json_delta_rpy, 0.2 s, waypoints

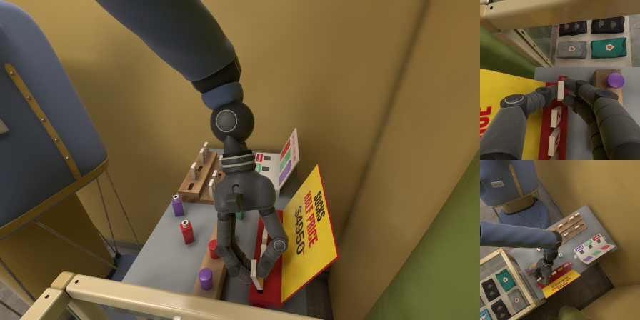R 732 -31 929, 30 -41 -86, -95 -19 -24, 4, tips 0 -13 175, 15 13 178, -15 14 178. Camera 792 -251 1308, -30 78 -54, 94 35 -2

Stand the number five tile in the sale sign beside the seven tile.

{"arm": {"position": {"x": 0.2, "y": -0.5, "z": -4.4}, "rotation": {"roll": 0.0, "pitch": 0.0, "yaw": -0.5}, "grip": 0.00, "thumb": {"thumb_x": 0.0, "thumb_y": 22.0, "thumb_z": -11.0}, "index": {"index_x": 0.0, "index_y": -20.9, "index_z": -9.2}, "middle": {"middle_x": 0.0, "middle_y": -20.9, "middle_z": -10.0}}}
